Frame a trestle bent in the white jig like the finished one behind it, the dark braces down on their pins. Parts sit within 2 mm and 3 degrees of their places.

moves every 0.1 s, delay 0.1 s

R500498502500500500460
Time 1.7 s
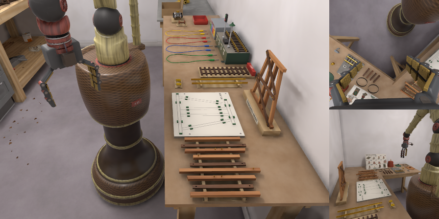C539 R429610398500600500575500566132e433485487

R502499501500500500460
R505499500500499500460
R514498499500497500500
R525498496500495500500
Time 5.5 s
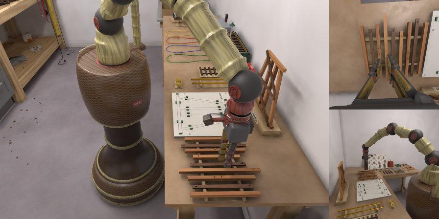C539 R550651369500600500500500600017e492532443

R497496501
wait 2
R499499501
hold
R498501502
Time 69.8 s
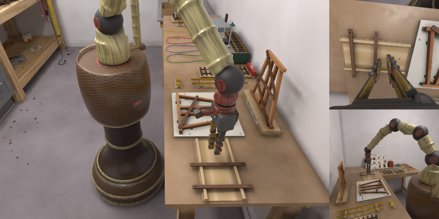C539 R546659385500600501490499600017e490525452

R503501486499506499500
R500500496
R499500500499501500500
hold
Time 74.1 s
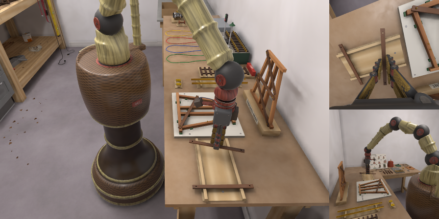C539 R547657394501600499531501595012e490522455

R497498552501530500500
R497499551501530500500
R497499550501530500500
R496499551501531500500
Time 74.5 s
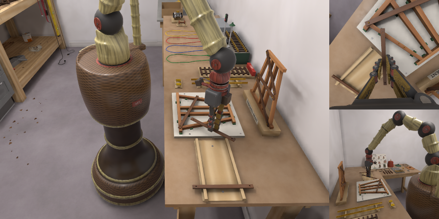C539 R546657417500600498570501572012e490514467

R496498551501531500500
R496500551501530500500
R497502550501530499500
R497505545501528499500
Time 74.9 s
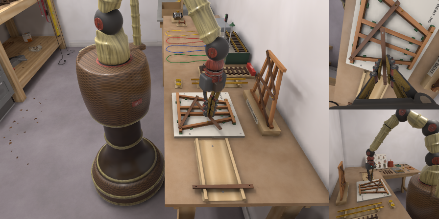C539 R545658439500600498594501533012e489509479

R497506538501523500500
R498505525502515500500
R498503513501508500500
R499500504501504499500
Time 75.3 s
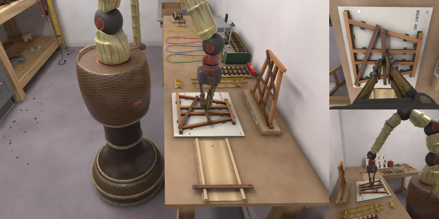C539 R545661454499600499600501504012e490507486

R499499501
hold
hold
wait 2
R499499499
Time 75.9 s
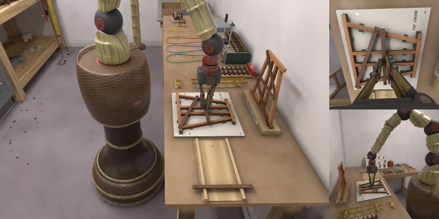C539 R545661455500600500600500502012e490507486

hold
hold
hold
R499499501500501500500
R499500502500502500500
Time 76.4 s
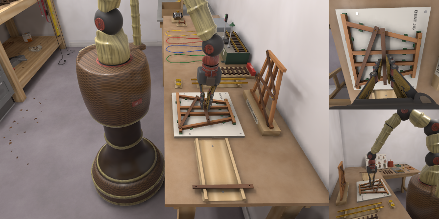C539 R545661454500600500600500502012e490507486

R499501502
R499502501
R499503500
R499503500
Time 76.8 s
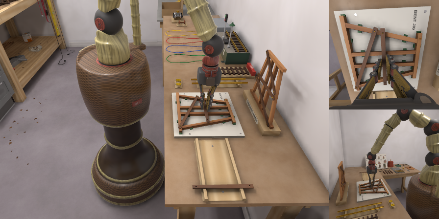C539 R545662455500600500600500501012e491508486

R498503500
R498502500
hold
R499499500
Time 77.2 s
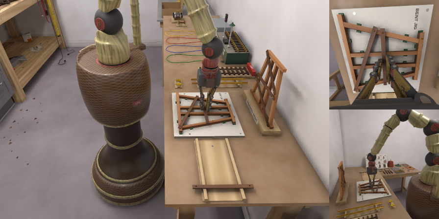C539 R545664455500600500600500501012e491509486

hold
hold
R499498500500500500510
R499498500500500500505
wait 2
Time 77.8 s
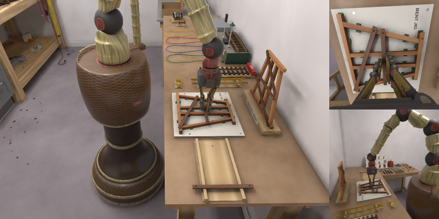C539 R545664455500600500600500501012e492509486

hold
hold
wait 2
R498492500
R498486498500499500500
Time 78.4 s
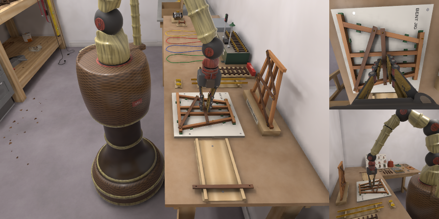C539 R545664455500600500600500501017e492509486

R499480492500496500500
R499480483500492500500
R501486467500486500500
R500495455500480500500
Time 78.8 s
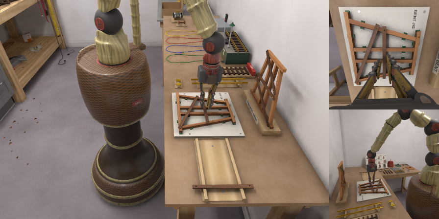C539 R545657451500600499600500507017e488506486

R501499448500476500500
R501499447499475500500
R500498447499475500500
R500498447499475500500
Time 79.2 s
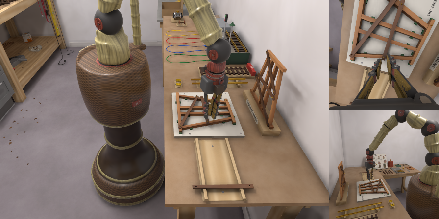C539 R546657429500600500592500539017e489510475

R500498446499475500500
R501498446499475500500
R501498446499474500500
R501498446499474499500
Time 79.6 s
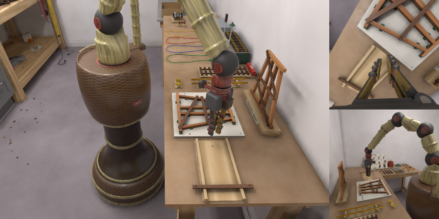C539 R546656406500600500571500571017e490517462

R501498446499475499500
R500499446499475500500
R501500446499475500500
R501502447499475499500
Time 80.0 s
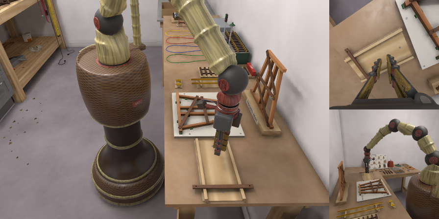C539 R547656382500600501539499592017e491527449

R500504452499477499500
R500506459499481499500
R500504473498487500500
R499502486498493500500
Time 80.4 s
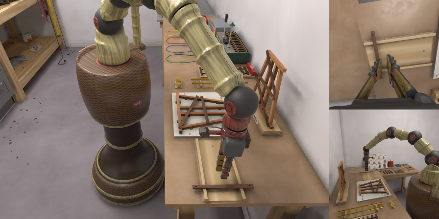C539 R547659360501600501506499600017e492541437

R500499496
R500499501
R500499502
hold
